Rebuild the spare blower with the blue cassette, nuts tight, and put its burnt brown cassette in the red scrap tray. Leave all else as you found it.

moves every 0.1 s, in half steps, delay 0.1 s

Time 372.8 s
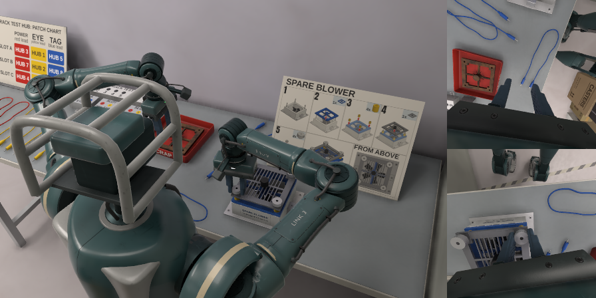C541 R495717451500600500413500550026e547658397 L443688487500600500456500410042e369645482

R503500500500604500500
R503502500498604501500e499488498
R503502500498604501500
R503502500500604500500
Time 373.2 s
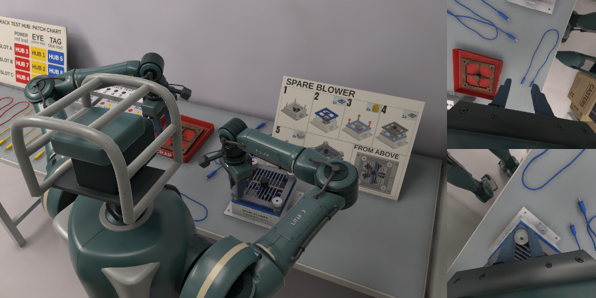C541 R495717451499600500473500596026e547656397 L443688487500600500456500410042e369645482

R503502500499604498500
R503502500497606500500
R503502500498604501500
R502502499498604501500
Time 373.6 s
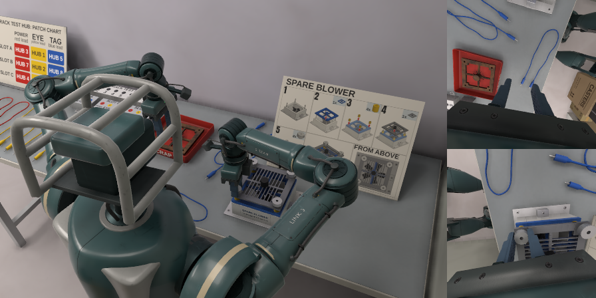C541 R495717451500600500549500587026e546655397 L443688487500600500456500410042e369645482

R502502499498604501500
R502502499498604501500e496480498
R502502499497606500500
R502502499497604500500
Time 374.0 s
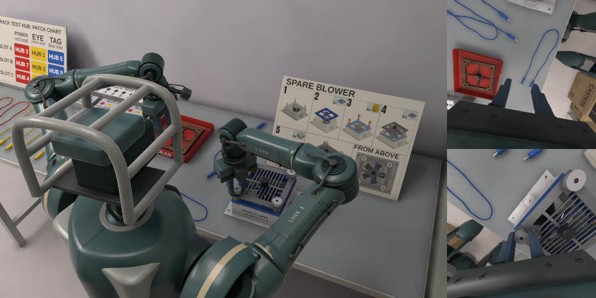C541 R495717451500600500597500526025e546651397 L443688487500600500456500410042e369645482

R502502499498604501500
R502502499498604501500
R502502499498604501500
R502502499500604500500
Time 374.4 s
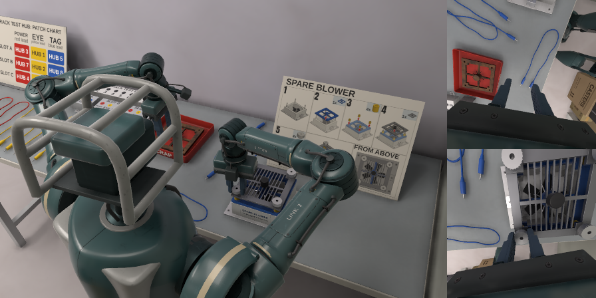C541 R495717451500600500586500449025e545649397 L443688487500600500456500410042e369645482

R502502499500602500500
R502502499498602501500
R502502499498602501500
R502502499500602500500
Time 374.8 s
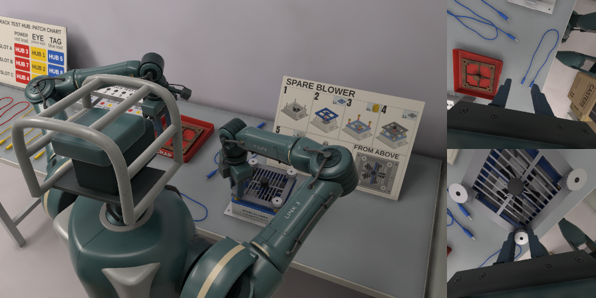C541 R495717451500600500526500403025e544645396 L443688487500600500456500410042e369645482

R502502499499596498510
R500502500498562501500
R500500500500518500500
R500500500500464500500
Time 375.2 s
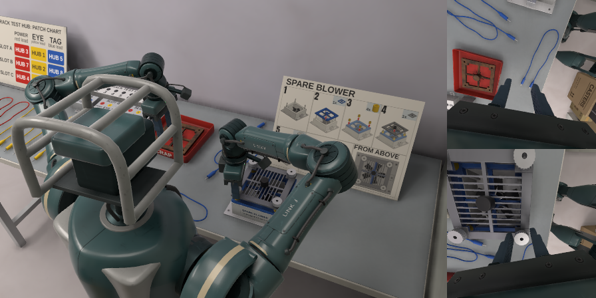C541 R495718451500600500480500402035e543643396 L443688487500600500456500410042e369645482

R498500501500418500500
R500500500502400499500
R500500500502398499500
R500500500500398500500e504508499
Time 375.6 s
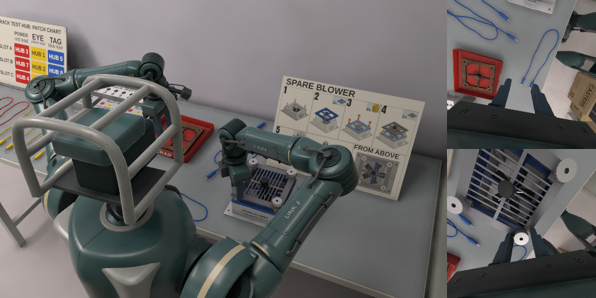C541 R495718451500600500547500412035e544647397 L443688487500600500456500410042e369645482

R500500500500398500500
R500500500502398499500
R500500500502396499500
R500500500500398500500
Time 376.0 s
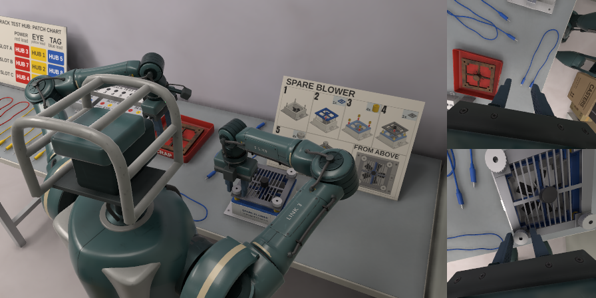C541 R495718451500600500595500470035e545650397 L443688487500600500456500410042e369645482

R500500500500398500500
R500500500501396502500
R500500500500396500500
R500500500502398499500
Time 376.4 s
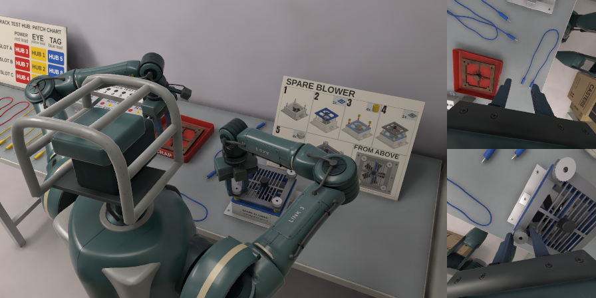C541 R495718451500600500588500547035e546653397 L443688487500600500456500410042e369645482

R498500501502398499500e501508502
R500500500500396500500
R500500500500398500500
R500500500502398499500
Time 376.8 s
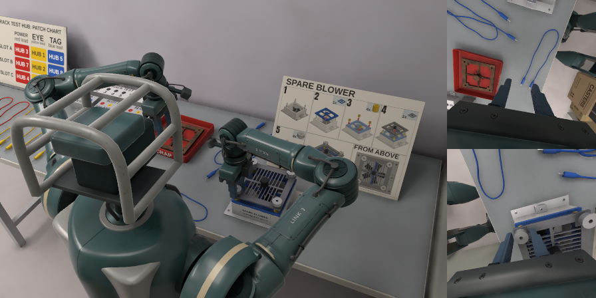C541 R495718451500600500530500596035e547656397 L443688487500600500456500410042e369645482

R500500500502398499500
R500500500500398500500e502504499
R500500500500396500500
R500500500500396500500
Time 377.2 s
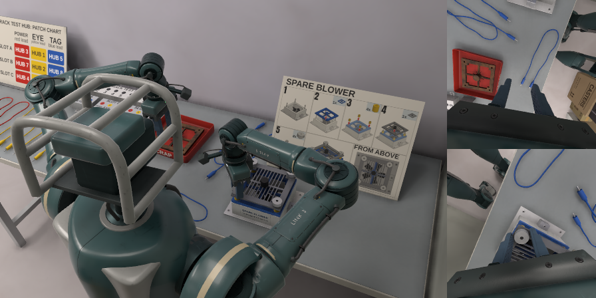C541 R495718451500600500453500588035e547657397 L443688487500600500456500410042e369645482

R500500500500398500500
R500500500502400499500
R500500500502398499500
R500500500500398500500
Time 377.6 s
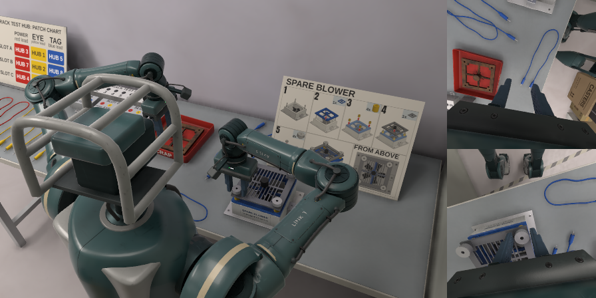C541 R495718451500600500405500530035e547659397 L443688487500600500456500410042e369645482

R500500500500398500500e500500500
R500500500502398499500
R500500500502404499479
R500500500500436500500
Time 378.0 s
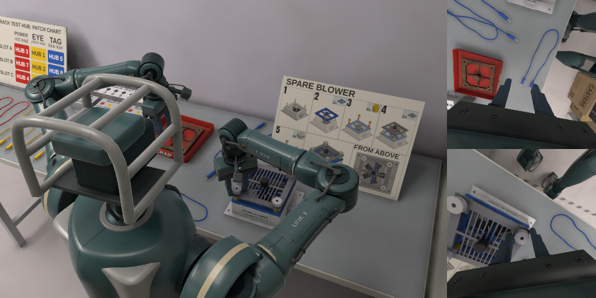C541 R495718451500600500410500455032e547660397 L443688487500600500456500410042e369645482

R500500500500474500500
R503500500500494500500
hold
hold
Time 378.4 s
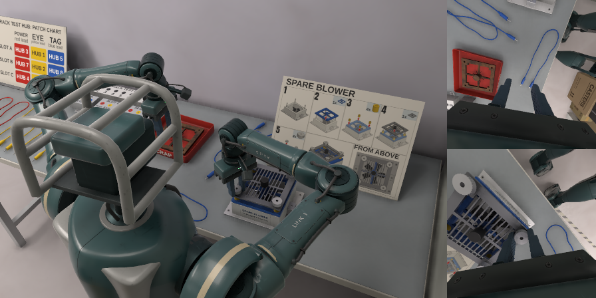C541 R495718451500600500417500445026e547661397 L443688487500600500456500410042e369645482

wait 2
R503500500500546500500
R503500500500592500500
R503500500498608501500
R503500500498608501500
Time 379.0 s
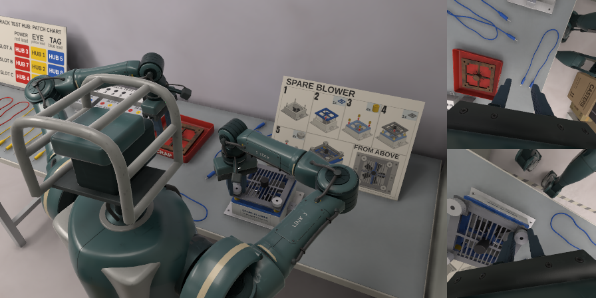C541 R495718451500600500400500495026e547660397 L443688487500600500456500410042e369645482

R503500500498610501500
R503500500498610501500e499486498
R503500500498608501500
R503500500500610500500
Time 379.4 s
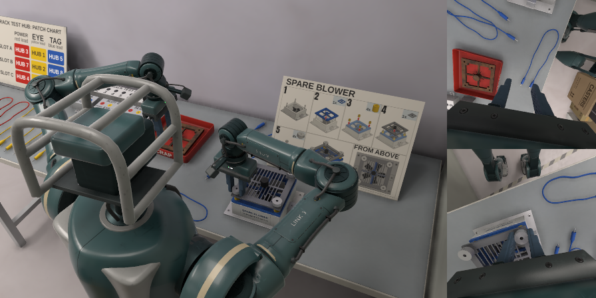C541 R495718451500600500428500569026e547658397 L443688487500600500456500410042e369645482

R503500500500612500500
R503500500498610501500
R503500500498610501500
R503502500499610498500
